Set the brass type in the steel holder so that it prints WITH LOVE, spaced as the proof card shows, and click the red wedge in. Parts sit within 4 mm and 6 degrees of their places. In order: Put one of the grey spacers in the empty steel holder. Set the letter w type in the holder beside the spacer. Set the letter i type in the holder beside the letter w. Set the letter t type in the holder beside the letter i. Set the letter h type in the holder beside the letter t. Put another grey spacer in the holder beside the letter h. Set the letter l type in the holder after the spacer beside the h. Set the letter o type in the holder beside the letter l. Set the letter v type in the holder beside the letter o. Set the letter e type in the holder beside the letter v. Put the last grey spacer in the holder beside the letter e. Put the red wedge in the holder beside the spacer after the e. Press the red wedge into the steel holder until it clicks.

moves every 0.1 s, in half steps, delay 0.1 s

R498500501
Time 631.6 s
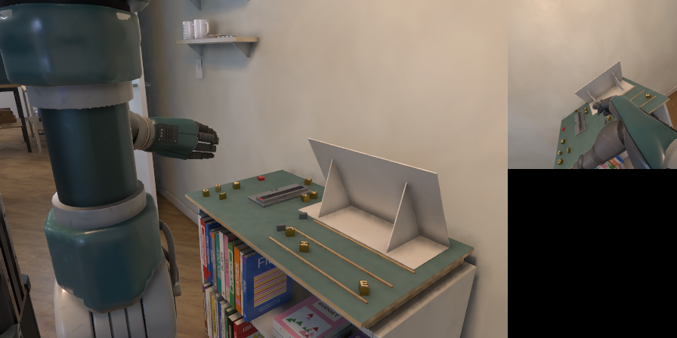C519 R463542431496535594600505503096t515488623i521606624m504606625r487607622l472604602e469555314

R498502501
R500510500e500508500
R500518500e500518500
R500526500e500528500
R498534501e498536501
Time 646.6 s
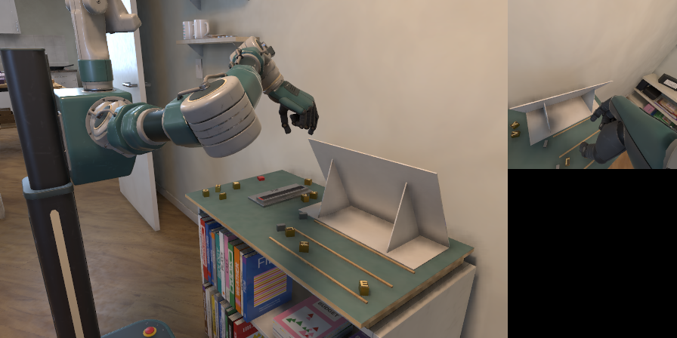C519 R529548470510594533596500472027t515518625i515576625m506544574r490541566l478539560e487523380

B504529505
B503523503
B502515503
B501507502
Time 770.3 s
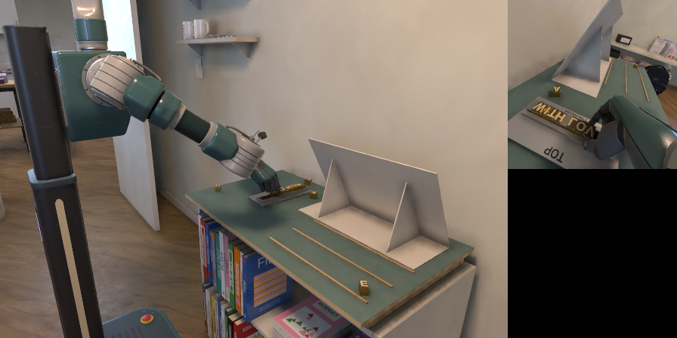C519 R518621538531593521559499419013t516527624i515564626m507545563r490542556l478541551e492565467

Rt500498500i500502500
Rt500497500i500503500
Rt500492500i500511499m500499504r500500503l500500502
Rt500492500i500514499m500498507r500499503l500499503
Rt500495500i500510499m500498507r500498507l501498506
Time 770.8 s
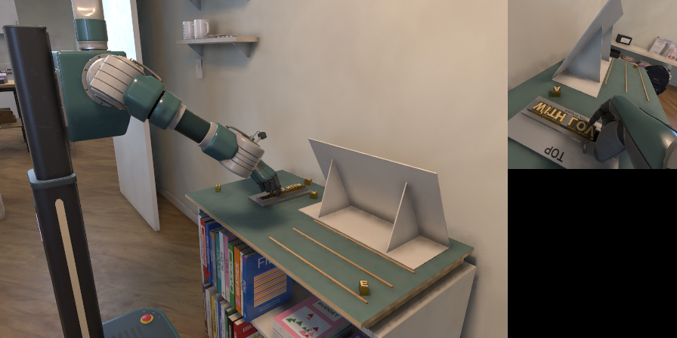C519 R518621538531593521559499419022t515521624i515572625m507544565r490542558l478541552e492565467

Ri500502500m499500506r500499505
Ri500498500m499501504r500500504l500500503
R498498500m500501503r500500502l500500502
Rr500500502
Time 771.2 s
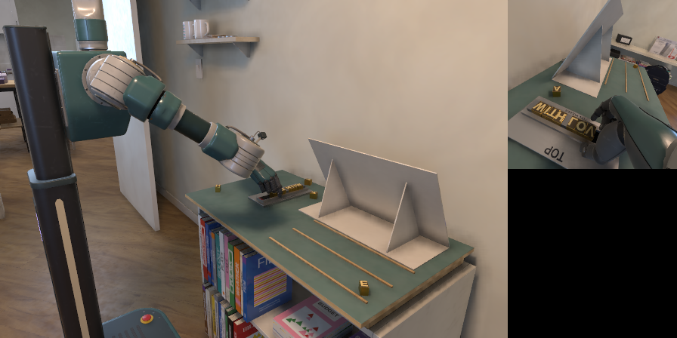C519 R518621538531593521559499419028t515518624i515577625m506543573r490541564l478539557e492565467

R498496500m500500501r500500502l501500502
R498488500e506490501
R498470500e510484500
R503456482498494500500e519478477
R513452454497484504500e528470438
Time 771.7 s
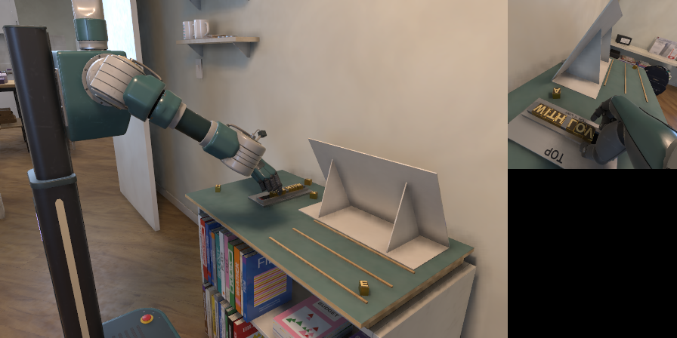C519 R518618537531593521559499419027t515518624i515576625m506544574r490541566l479539560e494563467

R524458423495474505500e531462400
R530470406495464505500e525454375
R531482400493456507500e515448364
R530486402491452506500e503442364
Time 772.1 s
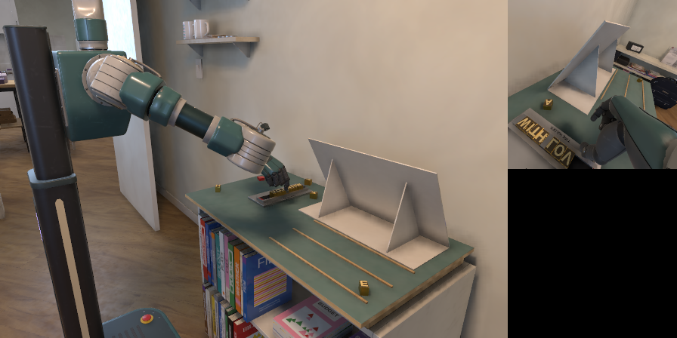C519 R523610523524594523573499431027t515518624i515576625m506544574r490541566l479539560e499555448

R530490406489448506500
R529492410489448506500
R529492412487446504500
R528494414487446504500
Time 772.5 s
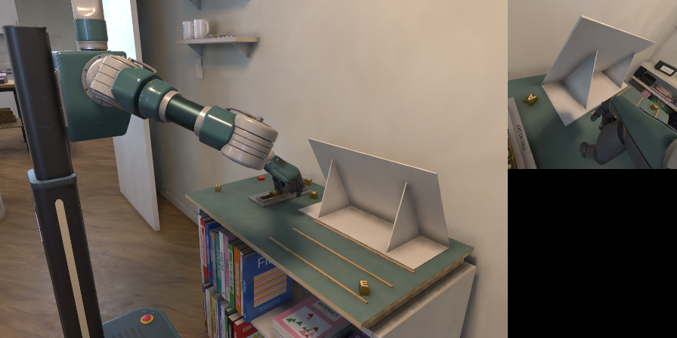C519 R529608502510597522593499463027t515518624i515576625m506544574r490541566l479539560e497543420

R526494415487446502500
R526494415488444500500
R526496417486444499500
R525496419486444497500
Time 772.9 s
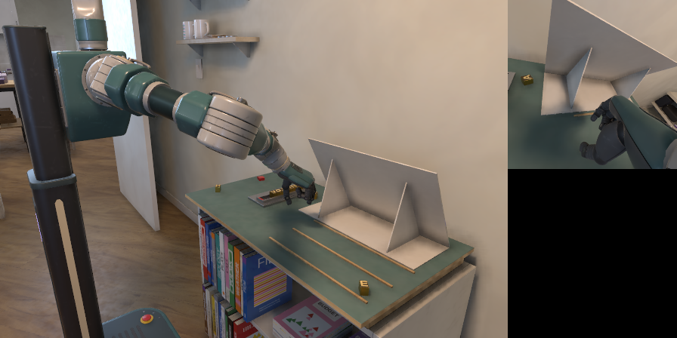C519 R535607484501599515600499503027t515518624i515576625m506544574r490541566l479539560e488530400

R523496421488444498500
R523498421488444498500
R522498425489448494500
R518498434491454492500
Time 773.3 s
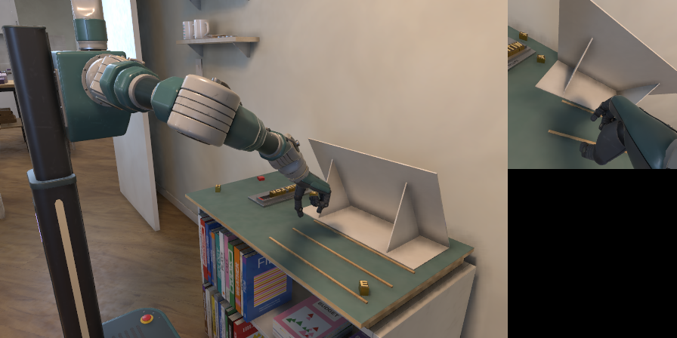C519 R540607466497600506590500543027t515518624i515576625m506544574r490541566l479539560e479522389

R515498440491460494500
R515498442493462495500
R515498442493462495500
R515498442493462493500
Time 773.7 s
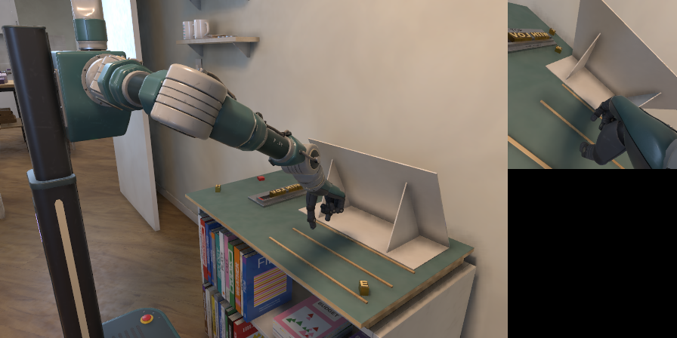C519 R545607452501600500573500569027t515518624i515576625m506544574r490541566l479539560e475518385

R515498442495462493500
R516498436495460493500
R517498430495460493500
R521500419496456491500
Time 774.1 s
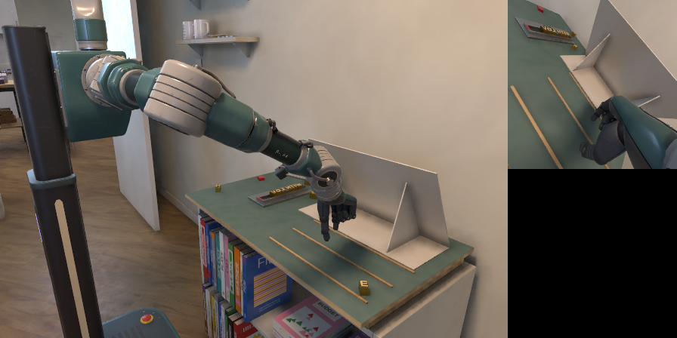C519 R549607438506600496551500586027t515518624i515576625m506544574r490541566l479539560e473517384

R525502409496454489500
R527502409496458489500
R524508417498464491500
R517516442499474494500
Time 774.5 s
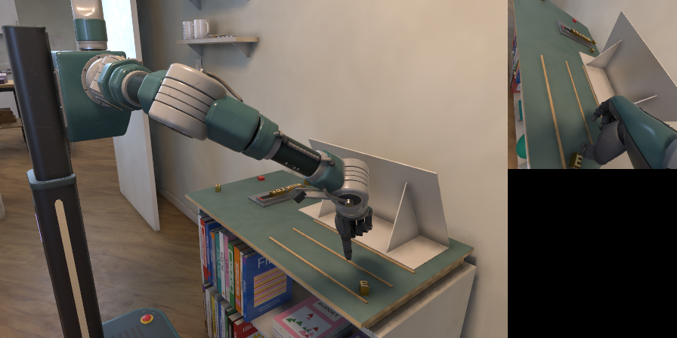C519 R555607419514599497522500597027t515518624i515576625m506544574r490541566l479539560e475519386

R509522471499484496500
R504516491
R500504498498498500500
hold
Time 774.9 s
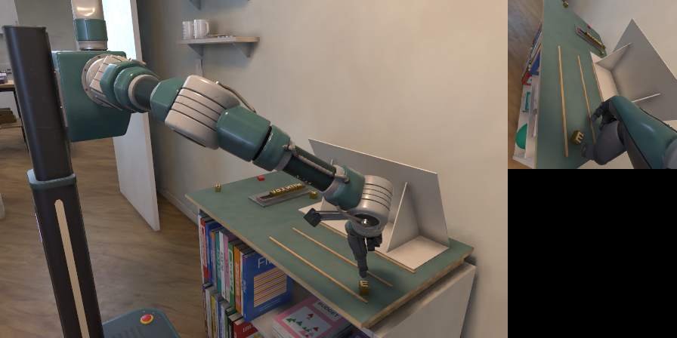C519 R559611411518598499509499600027t515518624i515576625m506544574r490541566l479539560e480523389

hold
hold
R498504500
R500514498
R502526498500502500500
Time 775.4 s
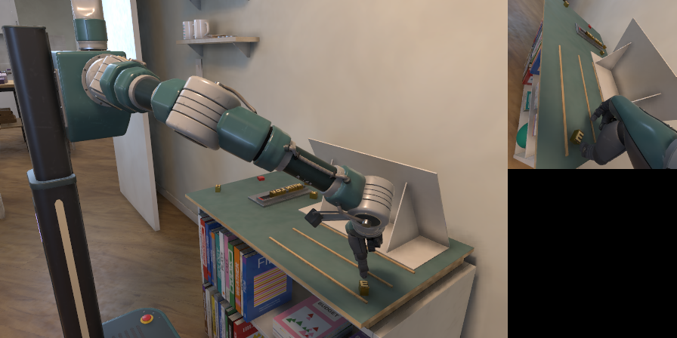C519 R559612411518598499509500600027t515518624i515576625m506544574r490541566l479539560e480524390

R504534499500504500500
R506536499
R504536499498504500500
R502528500
